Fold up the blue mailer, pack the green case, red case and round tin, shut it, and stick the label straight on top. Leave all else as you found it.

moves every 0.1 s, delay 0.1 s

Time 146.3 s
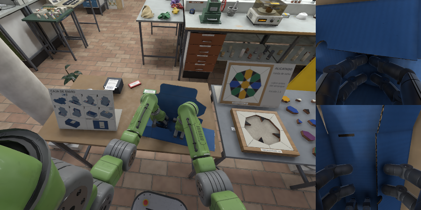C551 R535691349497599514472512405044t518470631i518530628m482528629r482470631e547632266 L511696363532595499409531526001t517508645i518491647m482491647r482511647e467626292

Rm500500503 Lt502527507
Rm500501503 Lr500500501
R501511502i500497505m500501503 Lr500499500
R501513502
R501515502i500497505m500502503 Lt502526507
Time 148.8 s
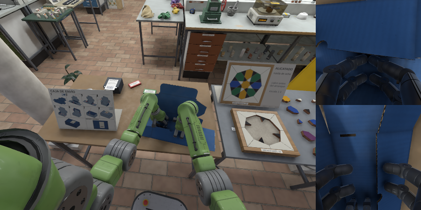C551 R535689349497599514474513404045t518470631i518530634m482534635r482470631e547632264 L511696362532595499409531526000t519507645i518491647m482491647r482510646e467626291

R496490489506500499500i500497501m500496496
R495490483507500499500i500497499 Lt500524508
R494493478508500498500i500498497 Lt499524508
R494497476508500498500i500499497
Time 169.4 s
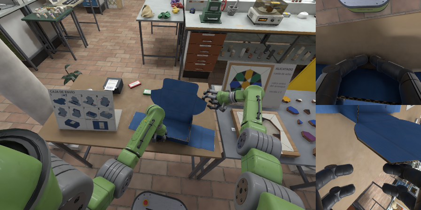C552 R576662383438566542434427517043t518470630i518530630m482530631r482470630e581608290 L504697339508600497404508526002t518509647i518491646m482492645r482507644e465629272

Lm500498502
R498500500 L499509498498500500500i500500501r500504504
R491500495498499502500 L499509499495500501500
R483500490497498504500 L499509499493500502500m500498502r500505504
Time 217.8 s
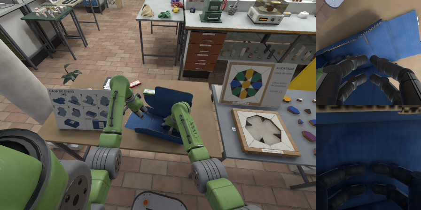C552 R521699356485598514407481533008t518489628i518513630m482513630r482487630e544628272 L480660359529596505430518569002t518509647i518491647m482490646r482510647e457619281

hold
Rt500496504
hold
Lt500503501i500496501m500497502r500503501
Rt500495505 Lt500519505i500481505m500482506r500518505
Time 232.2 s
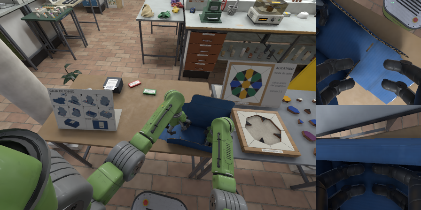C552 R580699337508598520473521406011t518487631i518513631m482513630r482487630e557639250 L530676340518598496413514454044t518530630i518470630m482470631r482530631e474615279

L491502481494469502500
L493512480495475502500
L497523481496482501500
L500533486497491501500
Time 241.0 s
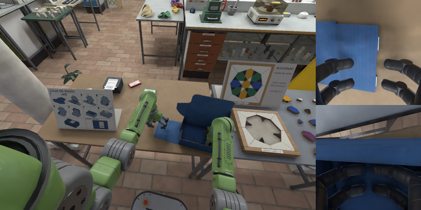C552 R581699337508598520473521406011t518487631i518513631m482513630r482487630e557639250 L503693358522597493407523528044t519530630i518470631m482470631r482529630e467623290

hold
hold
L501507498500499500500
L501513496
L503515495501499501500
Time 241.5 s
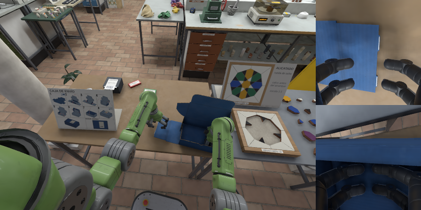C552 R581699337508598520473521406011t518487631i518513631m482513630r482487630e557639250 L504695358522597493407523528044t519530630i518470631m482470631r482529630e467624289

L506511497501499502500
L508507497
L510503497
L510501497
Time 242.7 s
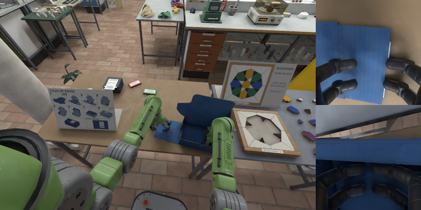C552 R581699337508598520473521406011t518487631i518513631m482513630r482487630e557639250 L508699356519598495406520527041t519533631i518476629m482476629r482532630e469624288

L504495499499500496500
L504494499499500495500i500499500m500499500r500494498
L504493499499500493500t500496499i500498501m500498501r500494499e496502499
L504491499498500493500r500495499e496502500
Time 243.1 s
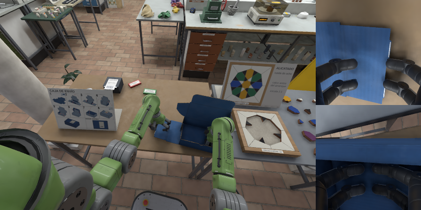C552 R581699337508598520473521406011t518487631i518513631m482513630r482487630e557639250 L508697356524597493407525527042t519534631i518476629m482475629r482533631e468624288

L505488499498500493500
L507485499499500494500r500494499
L509484498499500495500t500495499i500501500m500501500
L511483497498500495500r500493499
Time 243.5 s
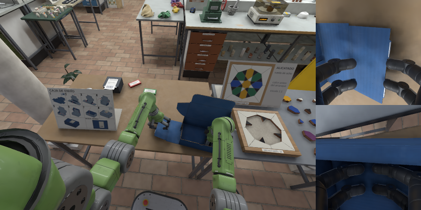C552 R581698337508598520473521406011t518487631i518513631m482513630r482487630e557639250 L508691356532594491409533526043t519534631i518474630m482474630r482533631e467623288

L513484497498500493500
L515485496498500492500r500494499
L515487496497500490500i500499500m500499500
L514490496496501488500i500498500
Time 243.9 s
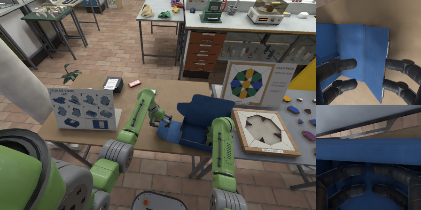C552 R581698337508598520473521406011t518487631i518513631m482513630r482487630e557639250 L512683355540591489413542525040t519531630i518475630m482475630r482530630e466621288

L512494497496501486500m500498500r500498500
L511495497495500484500i500498501
L509496498495500485500i500498500m500498500r500501501
L506498499496500487500
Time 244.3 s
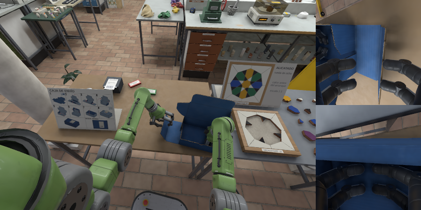C552 R581698337508598520473521406011t518487631i518513631m482513630r482487630e557639250 L516679354555582485421557523039t519528629i518473630m482473630r482527629e464621289

L504504499498500491500
L502509499m500499501r500502502
L503510499500500502500i500499501
L504510499501500505500
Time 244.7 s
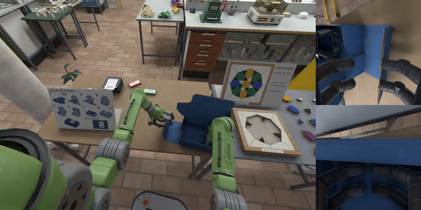C552 R581698337508598520473521406011t518487631i518513631m482512630r482487630e557639251 L517679354564575482428566521037t519525627i518472630m482472630r482525627e463622290

Lt500504503
hold
Rm500522510
hold
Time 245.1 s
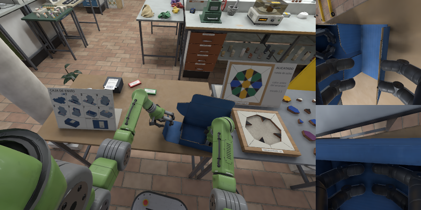C552 R581698337508598520473521406011t518487631i518513631m482512630r482487630e557639251 L518680354560578484425563522038t519525627i518471631m482471631r482523627e464622290

hold
L502504499497501492500t500502501i500499500m500499500r500508505
L501502499495501485500r500511507
Rm500523510 L500502500495500485500r500513507
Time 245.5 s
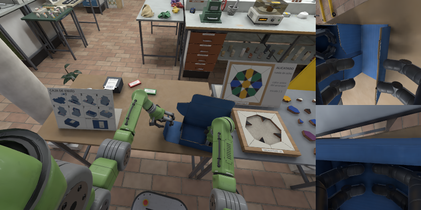C552 R581698337508598520473521406011t518487631i518513631m482512630r482487630e557639250 L518680353566573482430568521043t519529630i518471631m482471631r482522625e462622291

Lr500513507
L500499501499500497500r500504501
Rm500522510 Lr500498499
L501499499r500496499
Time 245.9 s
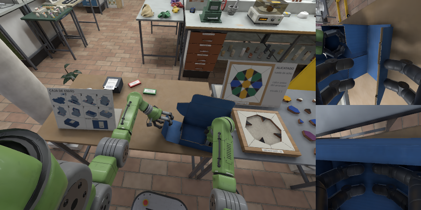C552 R581698337508598520473521406011t518487631i518513631m482513630r482487630e557639250 L518680353573565479437576518044t519531631i518470631m482471631r482534632e461623292

Lr500497499
R500500500500500500500 L500500500r500498499
hold
Rm500518508
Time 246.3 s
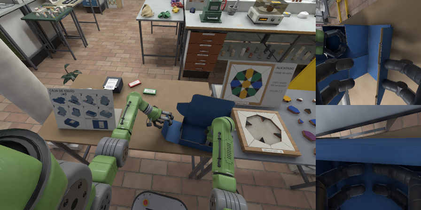C552 R581697337507598520473521406011t518487631i518513631m482520635r482487630e557638250 L517680353573565479437576518044t519530631i518470631m482471631r482530631e461623291

Rm500512505
Rm500510504
Rm500509504 Lt499499500
Rm500507503 L501499499499500496500
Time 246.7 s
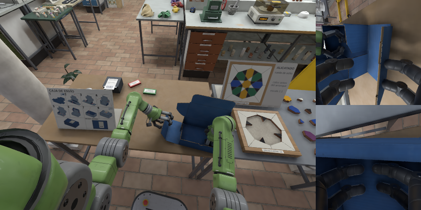C552 R581697337507598520473521406011t518487631i518513631m482520635r482487630e557638250 L517680352573565479437576518044t519530631i518470631m482471631r482530631e461623291

Rm500506503 L501497499498500491500
Rm500505503 L500497499498500492500t500499500
Rm500504503 L500499499499500496500
Rm500503502
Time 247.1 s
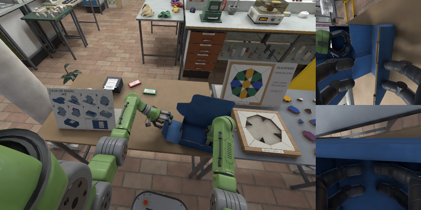C552 R581697337508598520474521406011t518487631i518513631m482519634r482487630e557638250 L518679352578558477445582516044t518530631i518470631m482470631r482530630e460623292

Rm500502502
Rm500501501
R500506498m500500501 L501493498500500501500
R500510499m500500501 L503484498501500503500t501499500
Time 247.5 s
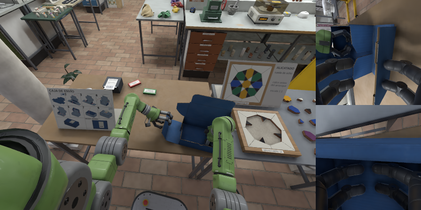C552 R580697337508598520474521406011t518487631i518513631m482517632r482487630e557638249 L518678352578558477445582516044t518530631i518470631m482470631r482530630e460623292

R500510499m500499502 L508478497501500505500
Rm500500503 L515476496501500506500
Rm500500504 L523476494501500506500t500498500
L528477493502500505500
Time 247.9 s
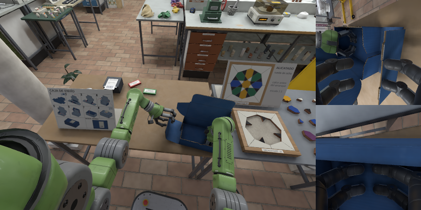C552 R581698337507598520474521406010t518487631i518513631m482514630r482487630e557638251 L523668351573565479438576518044t519530631i518470631m482470631r482530630e463620289

L535481491501500504500
L542486489500500503500t500501500
L545492488
L543497488
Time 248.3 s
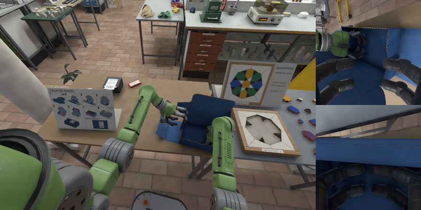C552 R581698337507598520474521406010t518487631i518513630m482512630r482487630e557638251 L539662346570568480434573519043t519529631i518470631m482470631r482530630e469618287

Rm500502504 L535502490
L525506493500500498500
L517509495500500497500
Rm500503504 L513509496499500496500
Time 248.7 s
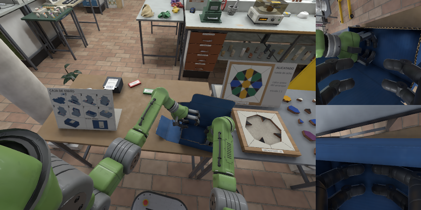C552 R580698337507598520474521406010t518487631i518513630m482512630r482487630e557638251 L550664343571567479435574519043t519530631i518470631m482470631r482530630e472619287

Ri500500501m500503505 L508507498499500496500
hold
hold
hold
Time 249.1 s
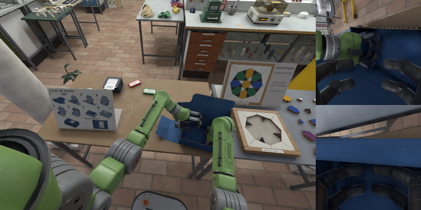C552 R581698337507598520474521406010t518487631i518513631m482512631r482487630e557638251 L553666342574564479439577518043t519530631i518470631m482470631r482530630e473620287

R500508499m500504504 L485498506501500502500
L468496512501500503500
L456496516501500504500
L451498517501500505500
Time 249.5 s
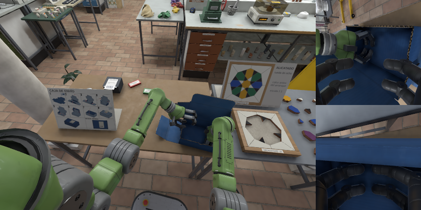C552 R581698337507598520474521406010t518487631i518513631m482512630r482487630e557638251 L542665347572567480436574519043t519530631i518470631m482470631r482530630e469619288

L449503517501500507500
Rm500505504 L449509516502500508500
L450514515502500509500
Rm500505505 L453520513502500509500
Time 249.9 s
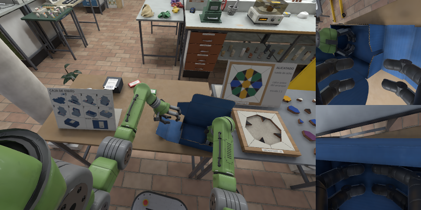C552 R581698337507598520474521406010t518487631i518513631m482512630r482487630e557638251 L520668354565574482429567521043t519530631i518470631m482470631r482530630e464618290

L464530510502501509500
Ri500501500 L476539507502501509500
Rm500505505 L491541503502500509500
L502538499502499507500
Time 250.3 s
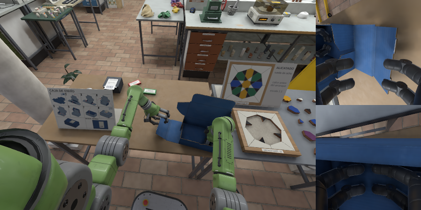C552 R581698337507598520474521406010t518487631i518513631m482513630r482487630e557638250 L509683357555582483422558523043t519530631i518470631m482470631r482530630e462621292

L505523498502500504500
L503509498501500502500
Rm500506505
hold
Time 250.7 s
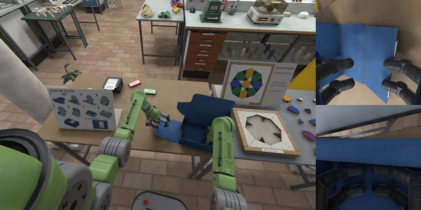C552 R581698337507598520474521406010t518487631i518513631m482513630r482487630e557638251 L510689357552584485420554524043t519530631i518470631m482470631r482530630e463623292

L500501500
L495500502501500504500
L490501503502500508500
R500508498 L491509502503500512500
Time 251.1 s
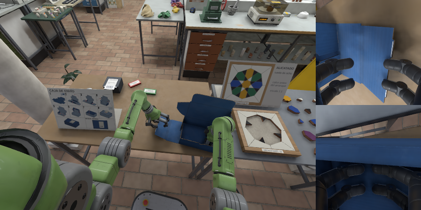C552 R581698337507598520474521406011t518487631i518514631m482513630r482487630e557638250 L508689358548587486417550524043t519530631i518470631m482470631r482530630e463623292

L494517501504500513500
Ri500499500 L498512501503500509500
L500504500
hold
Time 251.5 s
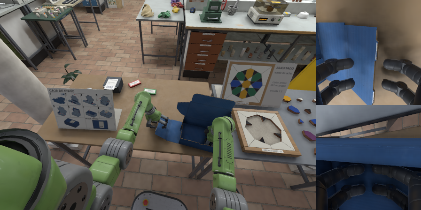C552 R581698337507598520474521406010t518487631i518513631m482513630r482487630e557638250 L506694358536593490411538526043t519530631i518470631m482470631r482530630e465624291

hold
R500509499 L507503500501501504500
R500510500 L514506500502501507500
Rm500506506 L519502498
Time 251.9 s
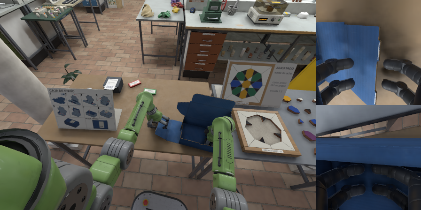C552 R581698338507598520474521406010t518487631i518513630m482513630r482487630e557638251 L508695358532594491410533527043t519530631i518470631m482470631r482530630e467624291

L519495496500500500500
Ri500501500 L515489496498500494500
L511488497497500489500
R500510499 L509490498496500486500
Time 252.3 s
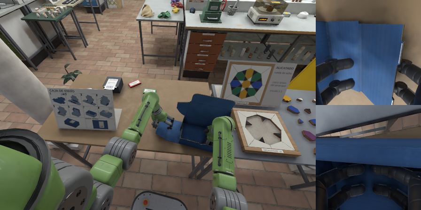C552 R581698338507598520474521406010t518487631i518513630m482514630r482487630e557638251 L515691356538592489412539527044t519530631i518470631m482470631r482530630e468623291

L510494498496500486500
L511500498497500490500
Rm500505506 L511502498498500493500
L511492497498500494500
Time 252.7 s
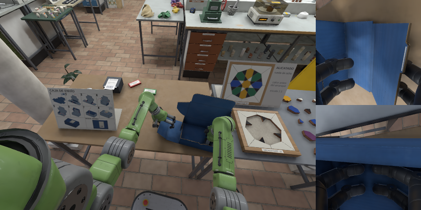C552 R581698338507598520474521406010t518487631i518513630m482514630r482487630e557638251 L520690355551584485419554524044t519530631i518470631m482470631r482530630e467624292

L510480497498500493500
Rm500504506 L513471497498500492500
Rm500504507 L515471496497500492500
L511481497498501495500
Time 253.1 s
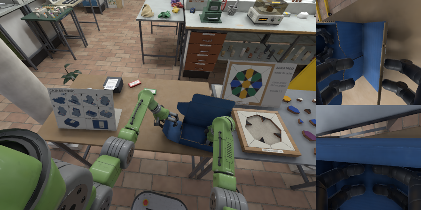C552 R581698338507598520474521406010t518487631i518513630m482514630r482487630e557638251 L525680353560578482425563522044t519531631i518470631m482470631r482530631e467622291

Rm500504507
hold
Lt499499499
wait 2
L502501501t500498499
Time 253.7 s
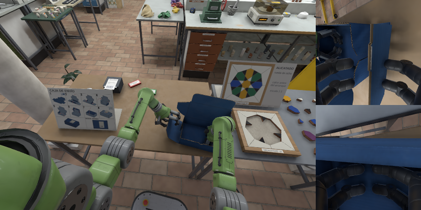C552 R581698338507598520474521406011t518487631i518513630m482513631r482487630e557638251 L526678353561577481427564523044t518531630i518470631m482470631r482530630e467621291

hold
hold
hold
Lt500499500
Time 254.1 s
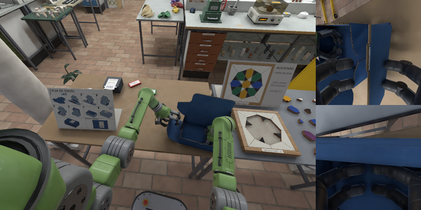C552 R581698338507598520474521406010t518487631i518513630m482511631r482487630e557638251 L526678353561577481427564523044t518530630i518470631m482470631r482530630e467621291

Rm500507506 L501500500
Rm500508506 L506495499500500498500t501499501
L513486497499500495500
Ri500500501m500509506 L520481494498499494500
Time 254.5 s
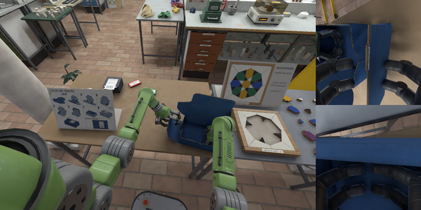C552 R581698338507598520474521406010t518487631i518513630m482511631r482487630e557638251 L527676353563576481428566523044t518530630i518470631m482470631r482530630e467621291

L524481493498500493500
Rm500509506 L520486494498500495500
Rm500510506 L511493497499500497500
Ri500499500
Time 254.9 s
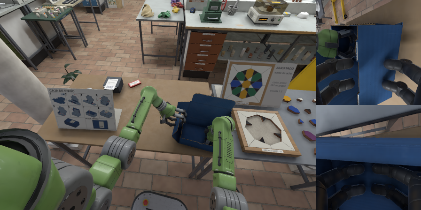C552 R581698338507598520474521406010t518487631i518513631m482511631r482487630e557638251 L535669350568570480433571520044t519530631i518470631m482470631r482530630e468620290

hold
Rm500511506
hold
Ri500500501 Lt499500500
L500500499
Rm500511507
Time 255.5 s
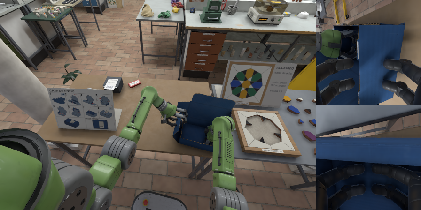C552 R581698338507598520474521406010t518487631i518513631m482512630r482487630e557638251 L535669350569569479434572521043t518529631i518470631m482470631r482530630e468620290

hold
Rm500512507
hold
L503499499
L512496496499500498500
L523492493499500497500
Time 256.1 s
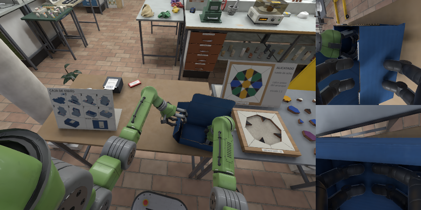C552 R581698338507598520474521406010t518487631i518513631m482512630r482487630e557638251 L536669350569569479434572521043t518530631i518470631m482470631r482530630e469620290

Rm500513507 L529492492499500497500t501500499
L529494492499500497500
L527498492499500497500t501500500
L524500493t500500501
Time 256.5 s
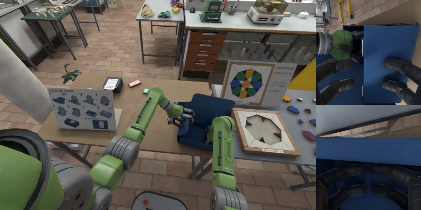C552 R581698338507598520474521406010t518487631i518513631m482512630r482487630e557638251 L548666346572566478437575519043t519530630i518470631m482470631r482530630e472620290

Ri500501500 L517502494500500498500
L511502496
Rm500513507 L506501498
L503501499
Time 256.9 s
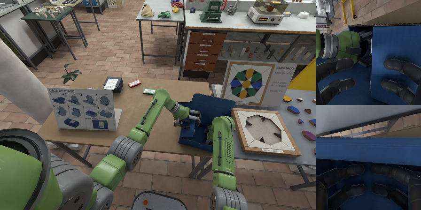C552 R581698338507598520474521406010t518487631i518513631m482513630r482487630e557638251 L554666344573564478439577519044t519530631i518470631m482470631r482530630e474620290

hold
L499500500500499500500
L486496504500499502500
Rm500513507 L470492508501500504500
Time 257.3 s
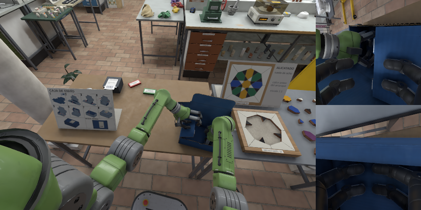C552 R581698338507598520474521406010t518487631i518513630m482513630r482487630e557638251 L553666344573565478438576519043t519529631i518470631m482470631r482530630e473620289

L458493512501500504500t499501500
Ri500500501 L451496515501500504500
L448500516501500503500
L447503515501501502500t500501500
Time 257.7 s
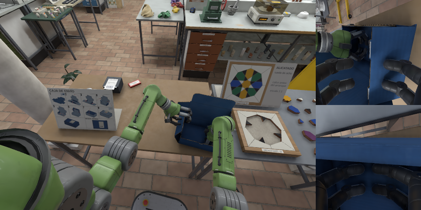C552 R581698338507598520474521406010t518487631i518513630m482513630r482487630e557638251 L537664349570569480434573520044t518530631i518470631m482470631r482530630e468619289

Rm500514507 L447508515t501500500
L448511515500500501500
L453511514
L461509511
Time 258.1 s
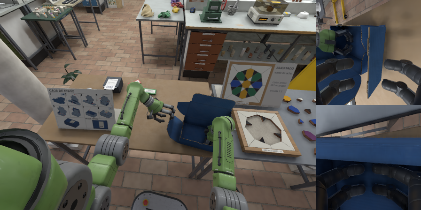C552 R581698338507598520474521406010t518487631i518513631m482513630r482487630e557638251 L513667357569570480433571520044t519530631i518470631m482470631r482530630e460618293

L478505507
L493502502
L500500500
Rm500514508
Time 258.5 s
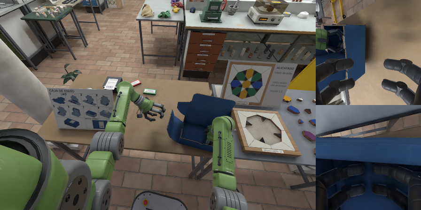C552 R581698338507598520474521406010t518487631i518513631m482513630r482487630e557638251 L505670359568570480433571520044t519530631i518470631m482470631r482530630e458618295

L502501499500500501500
L504510499
L507521498500500501500
L511529497
